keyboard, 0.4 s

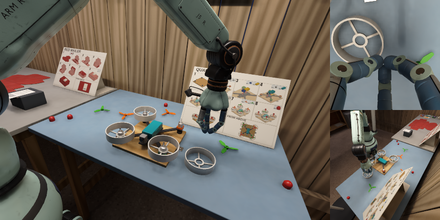R 171 291 457, 1 100 0, 88 -1 48, 2, tips 0 -11 147, 6 3 148, -8 4 148. Base. Camera 406, 3 45 90, 100 -7 0

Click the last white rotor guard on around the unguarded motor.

> f1 s2 z67 thumb 0 -35 0 index 38 22 0 middle -37 21 0
